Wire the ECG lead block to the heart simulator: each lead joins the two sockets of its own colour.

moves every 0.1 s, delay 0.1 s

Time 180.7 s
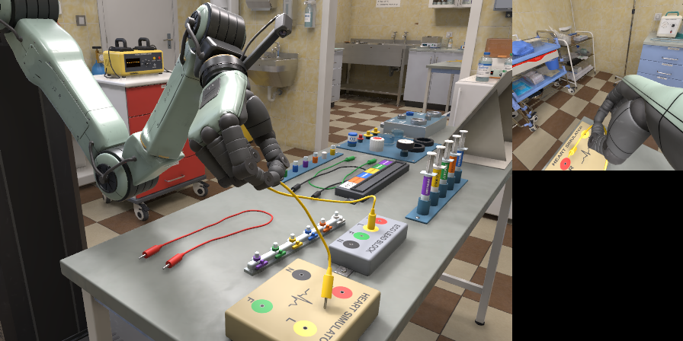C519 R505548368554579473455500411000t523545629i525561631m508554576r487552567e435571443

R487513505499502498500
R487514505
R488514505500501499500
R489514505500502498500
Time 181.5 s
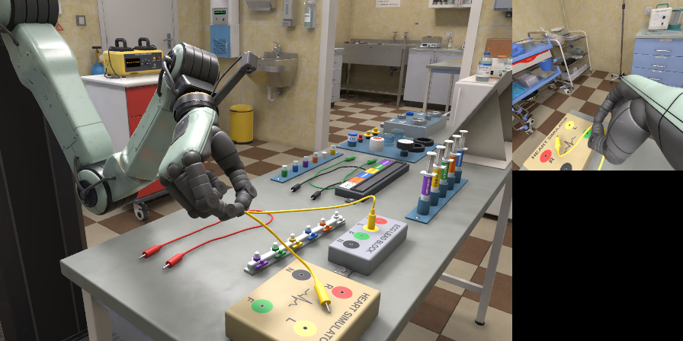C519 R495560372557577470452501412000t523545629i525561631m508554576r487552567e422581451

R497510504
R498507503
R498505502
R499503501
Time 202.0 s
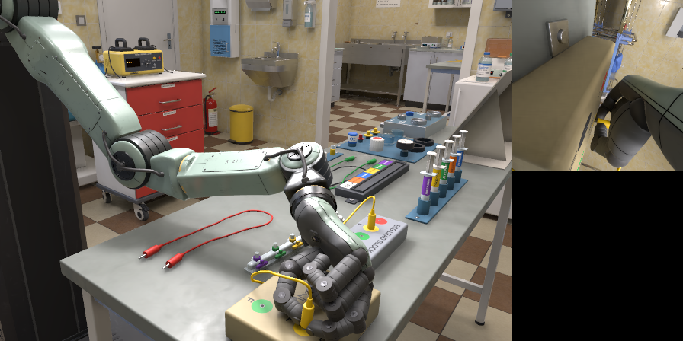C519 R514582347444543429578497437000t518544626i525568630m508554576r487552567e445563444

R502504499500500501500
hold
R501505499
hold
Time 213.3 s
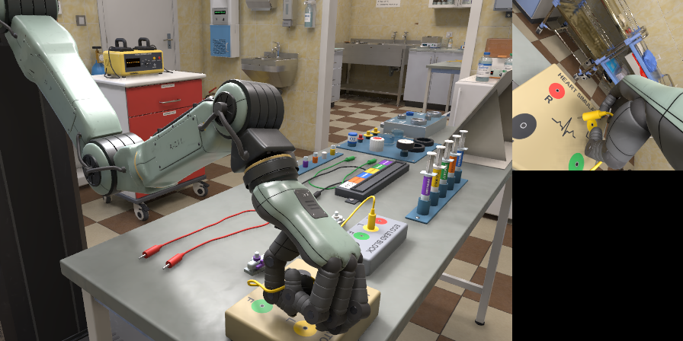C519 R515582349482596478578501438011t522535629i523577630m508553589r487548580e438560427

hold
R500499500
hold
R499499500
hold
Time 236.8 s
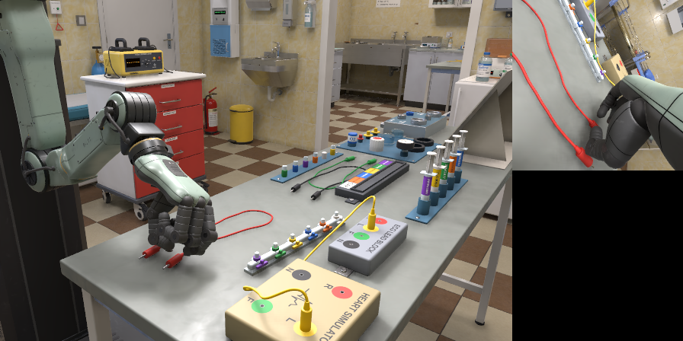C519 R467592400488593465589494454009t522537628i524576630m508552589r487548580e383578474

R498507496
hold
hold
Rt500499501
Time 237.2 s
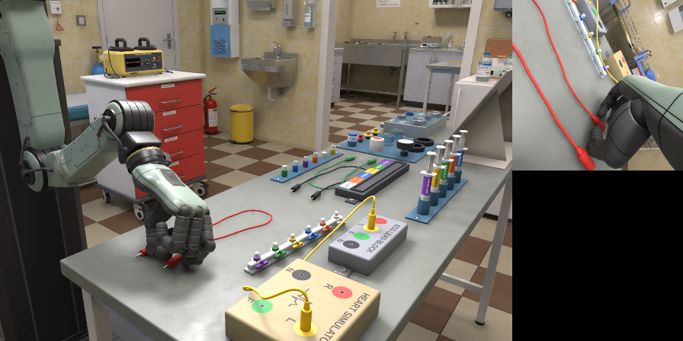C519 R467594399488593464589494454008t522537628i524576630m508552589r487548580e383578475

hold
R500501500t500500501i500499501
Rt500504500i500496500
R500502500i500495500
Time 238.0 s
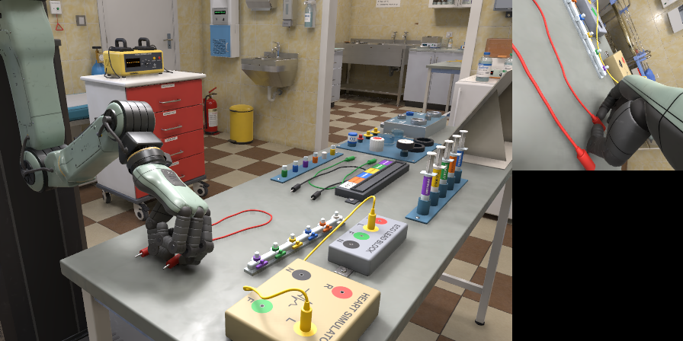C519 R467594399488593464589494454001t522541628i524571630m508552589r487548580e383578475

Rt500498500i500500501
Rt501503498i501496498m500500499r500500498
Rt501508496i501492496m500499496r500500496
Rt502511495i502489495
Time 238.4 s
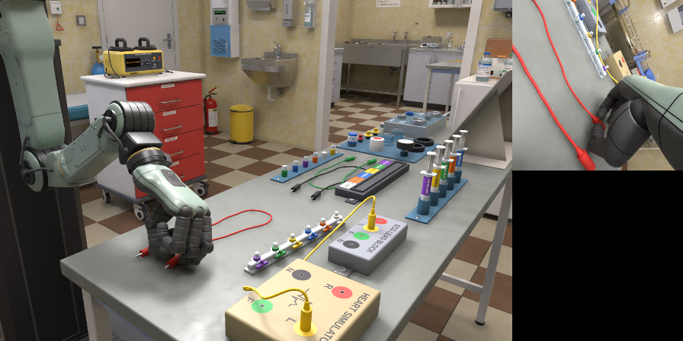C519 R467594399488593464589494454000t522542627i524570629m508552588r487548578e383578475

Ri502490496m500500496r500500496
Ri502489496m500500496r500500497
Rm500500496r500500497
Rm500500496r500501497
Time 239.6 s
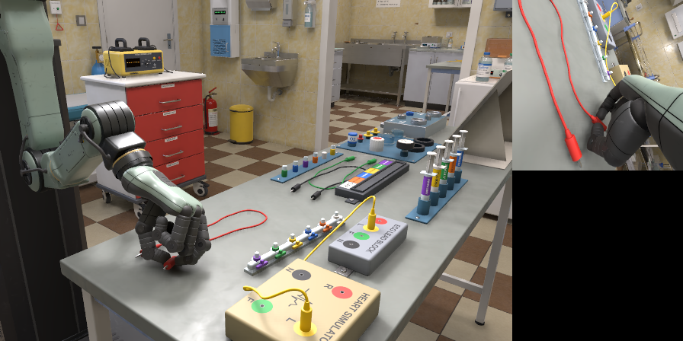C519 R467593395499591459599495486000t523543628i524569630m508554576r487552568e384578473

R501499489499477500500
R503499489498477500500
R504500490498478500500
R504500490498478500500
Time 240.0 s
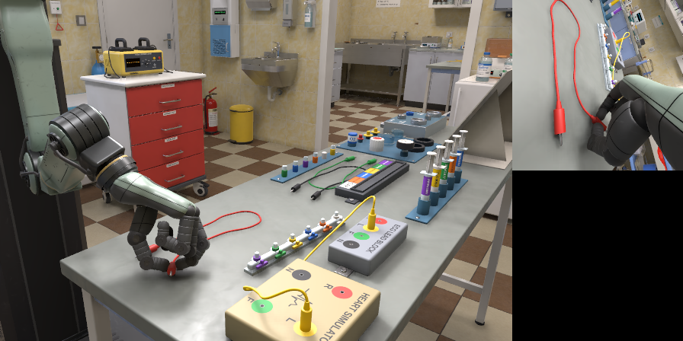C519 R469593390513590459598495521000t523543628i524569630m508554576r487552568e388577466

R504500490498477499500
R504500490499477499500
R504500491499477500500
R504500492498477499500
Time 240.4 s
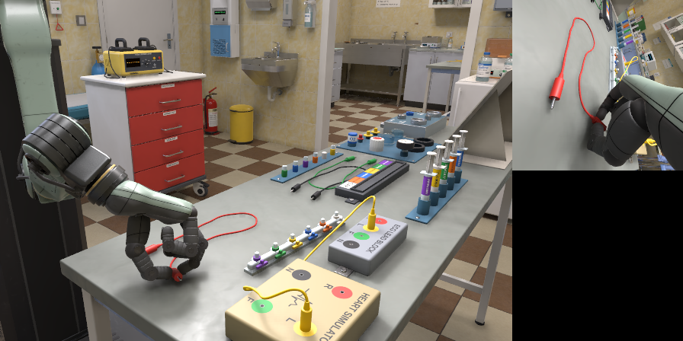C519 R471593386528589464584495554000t523543628i524569630m508554576r487552568e393575455

R503501493498477499500t501507496
R502501494499476499500
R502500495499477499500
R502501497499480499500t501507497
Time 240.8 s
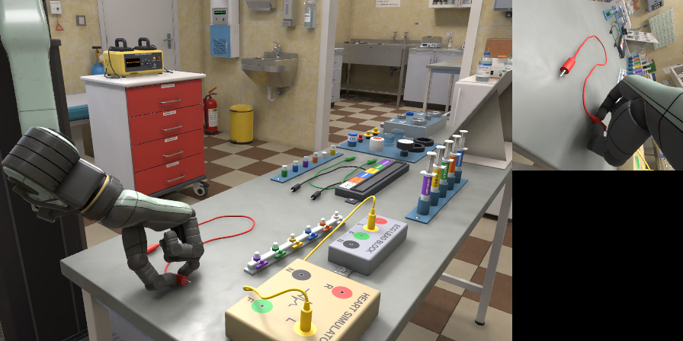C519 R473593384542587474559495581000t522543628i524569630m508554576r487552568e398571443

R501501498500483499500
R500501499500487500500
R499501500500491500500t500504498i501495498
Rt500502499i500497499
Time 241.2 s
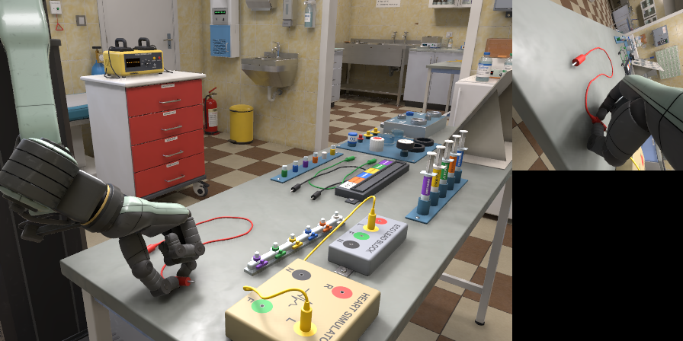C519 R474593384547586483541495591000t522543628i524569630m508554576r487552568e401568437

hold
hold
Rt501504499i501496498m500500501
Rt500502499i500498499
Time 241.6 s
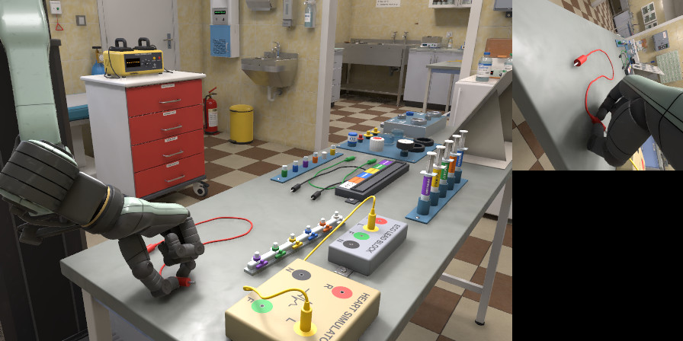C519 R473593384547586484540495591000t522542628i524569630m508554576r487552568e401568436

Rt500500499i500500501m500500499
Rt500499500i500501500m500500499
Rt500499500
Rt500499500i500501499
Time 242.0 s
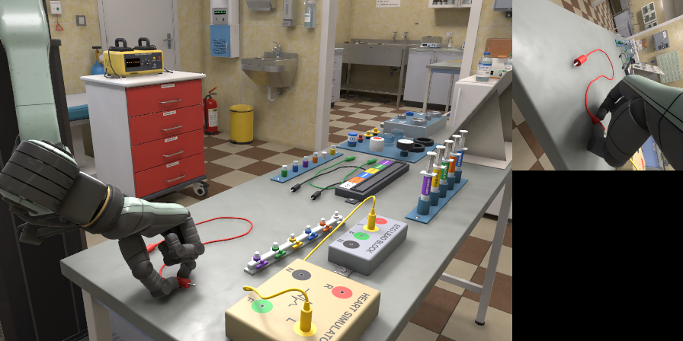C519 R473593384547586484540495591002t522541628i524570631m508554576r487552568e401568436

Rt500498500i500502500
Rt500495500i499505500m500500501r500500501
Ri499505500m500499506r500498505
Rm500499507r500497508
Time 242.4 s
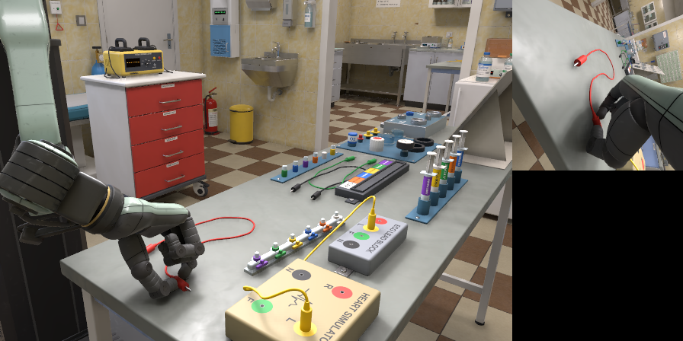C519 R473593384547586484540495591008t522537628i524575631m508554578r487551570e401568436

Rm500500507r500497508
Rm499500507r500499506
Rm499499506
R500499500m500500503r500500502
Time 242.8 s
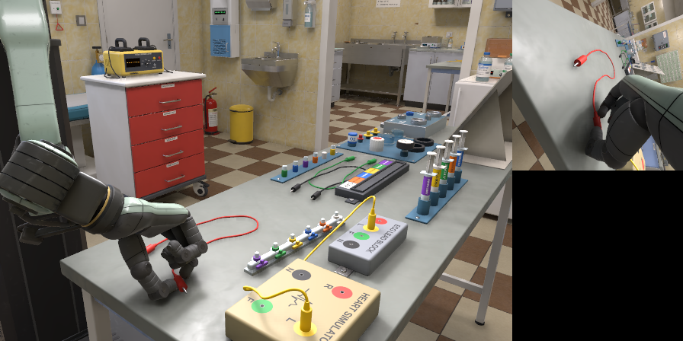C519 R473593384547586484540495591009t522536628i523576631m508552587r487549578e401568436

R500498500m500500502
R500495500
R500491500
R500488500
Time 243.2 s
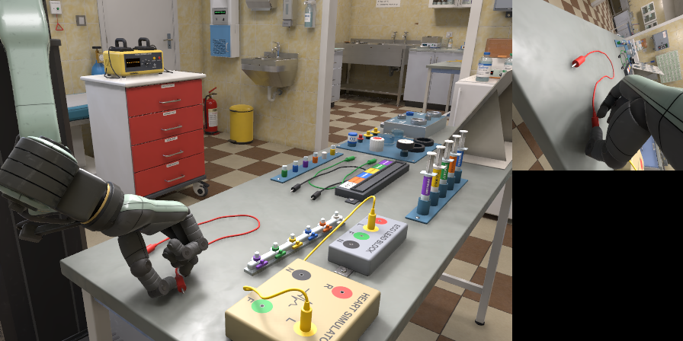C519 R473591384547586484541495591009t522536628i523576631m508552589r487548579e401568436

R500487500
R500490500
R500495500
hold
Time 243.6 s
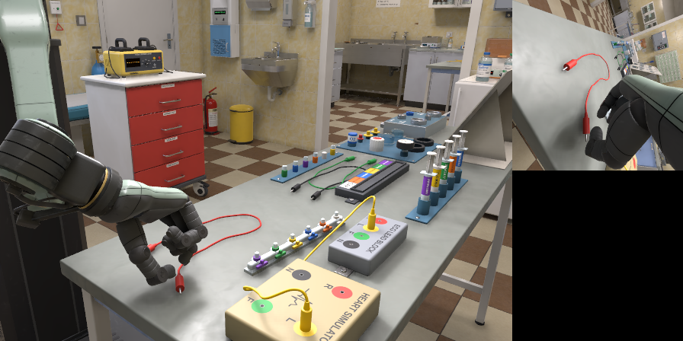C519 R473587384547586483541495591009t522536628i523576631m508552589r487548579e402567435

hold
hold
R500496500e500496500
R500489500e500488500
R500481500e500481500
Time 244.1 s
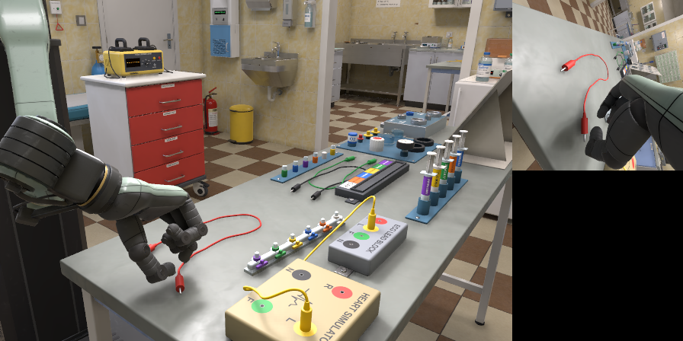C519 R473584384547586484540495591009t522536628i523576631m508552589r487548579e402565435

R500476500e501478499
R500473500e501478498
R500477500e501479499
R500480500e500480500
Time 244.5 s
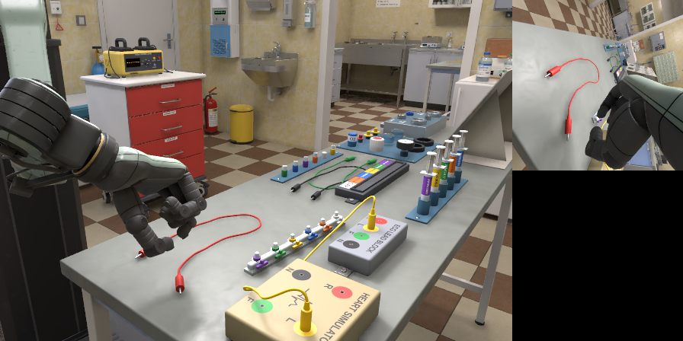C519 R473573384547587484540495591009t522536628i523576631m508552589r487548579e402555434

R500482501e500480501
R500480500e500480500
R500480500e500480500
R500483500e500480501
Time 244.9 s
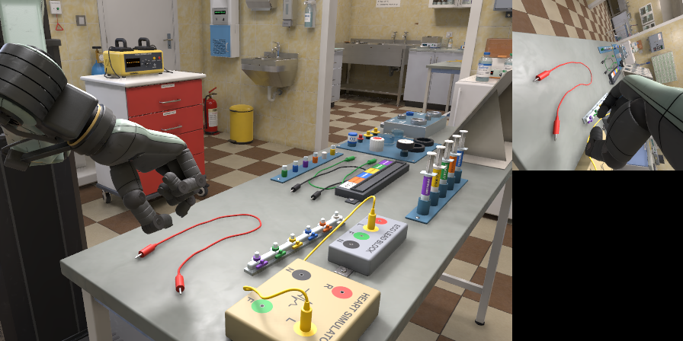C519 R473565384547586484540495591009t522536628i523576631m508552589r487548579e402546434

R500489500e499483502
hold
hold
hold
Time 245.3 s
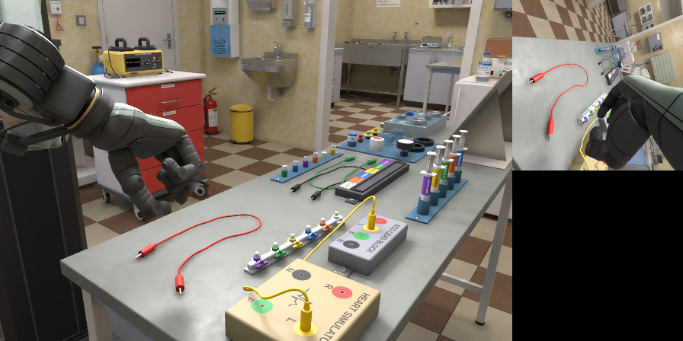C519 R473562384547587484540495591009t522536628i523576631m508552589r487548579e402542435

hold
hold
R500502500500505501500
R500506500501511503500
R501509500502518504500t500501500
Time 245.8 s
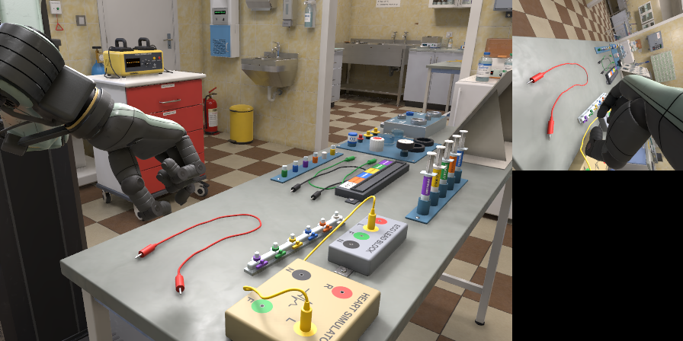C519 R473563384545587481545495589009t522536628i523576631m508552589r487548579e401543437

R501510500503524504500
R501512500504529505500
R500511500505531505500
R500510500506532504500
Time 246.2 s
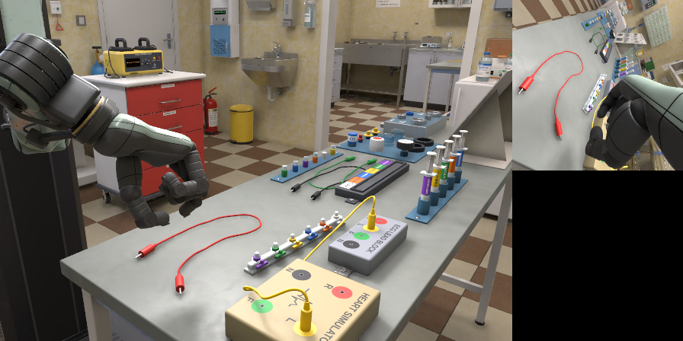C519 R473568383529592472576496565008t522537628i523576631m508552589r487548579e397547447

R500510500507533503500
R500509500507533503500
R500508500507533502500
R500508500507533501500
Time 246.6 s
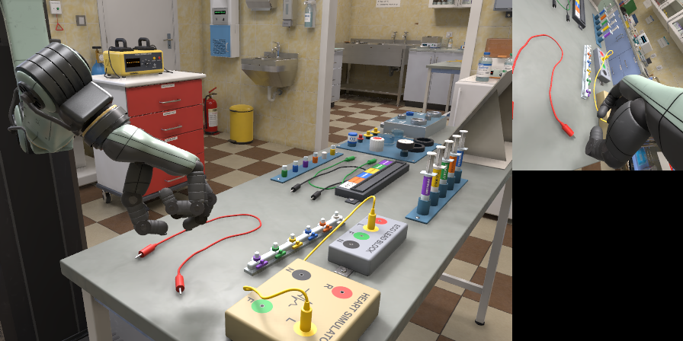C519 R472572383510596473598496520008t522537628i523576631m508552589r487548579e394550455

R500508500507533500500
R500507499507533499500
R499506500507532498500
R499506500506532497500
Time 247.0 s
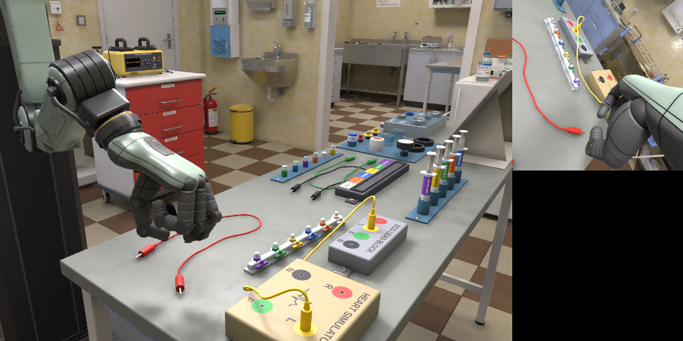C519 R472576383498598483595496469008t522537628i523576631m508552589r487548579e393551461

R499506500506533496500
R499506500506533495500
R500506501505532495500
R500506501504531495500
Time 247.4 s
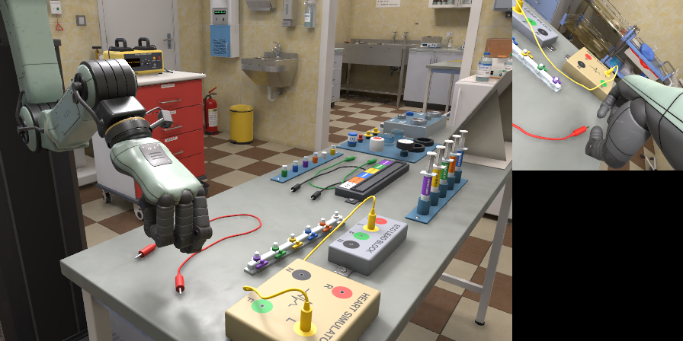C519 R471579384499600494568496427008t522537628i523576631m508552589r487548579e392552465

R499505501504531494500
R499505501503531493500
R499505501502531493500
R500505501502532493500
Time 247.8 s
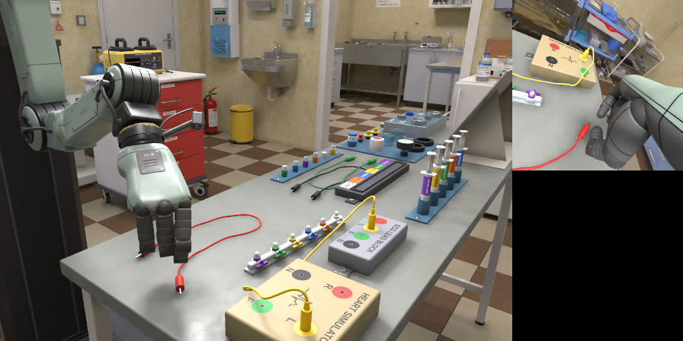C519 R471581384507600498527496404008t522537628i523576631m508552589r487548579e392552466

R500505501501533492500
R500506502499533492500
R501505502499533493500
R501504502498533493500
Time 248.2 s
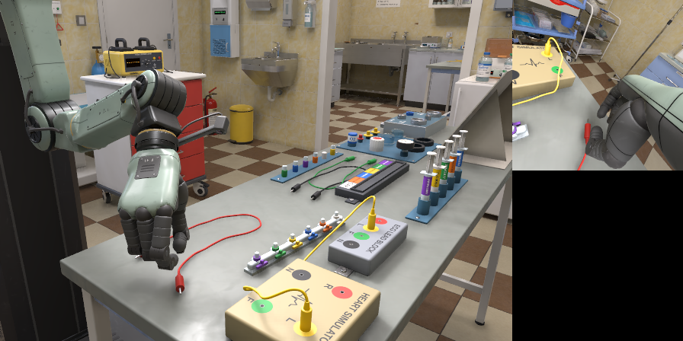C519 R471583385517598492476496403008t522537628i523576631m508552589r487548579e397551466

R501505501497533493500
R501506501496533494500
R501505501496533494500
R501504502495531495500
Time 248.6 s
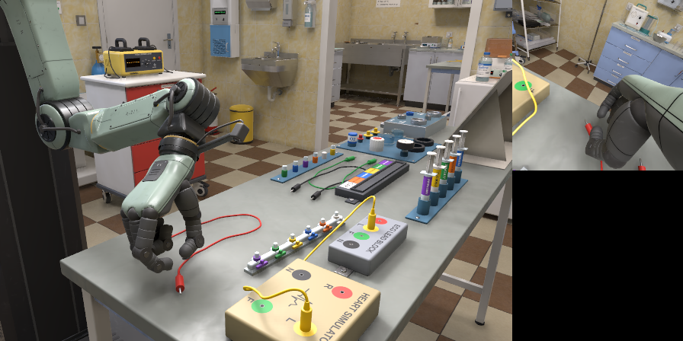C519 R471586385519595475427497432008t522537628i523576631m508552589r487548579e405549463

R501504501495528496500
R502504501496523497500
R502503500497519498500
R501503500498513499500
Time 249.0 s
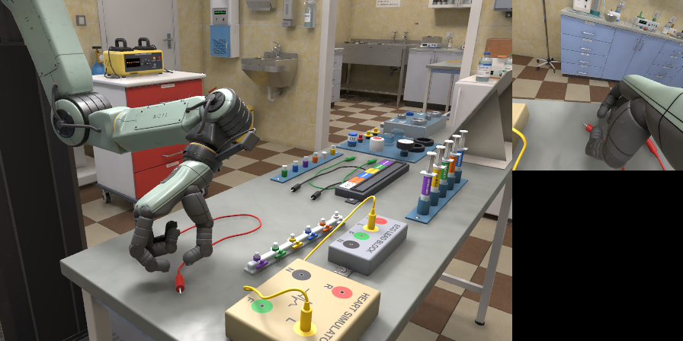C519 R472587385513592464409497460008t522537628i523576631m508552589r487548579e415546459

R500504500499507500500
R500503500499503500500
hold
hold
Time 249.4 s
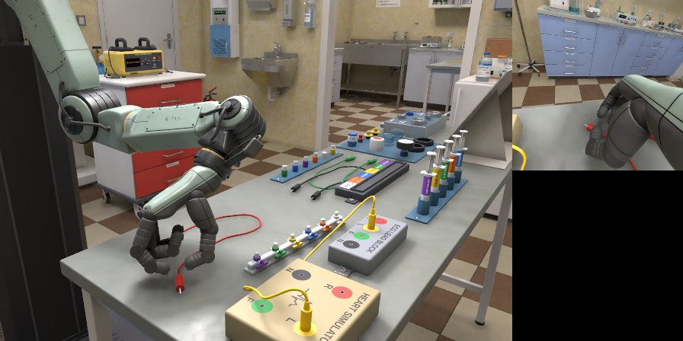C519 R472588384510591460405497469008t522537628i523576631m508552589r487548579e417545458

R499504503503504500500
R499508504505508501500
R500512502505506501500
R501513499503503500500
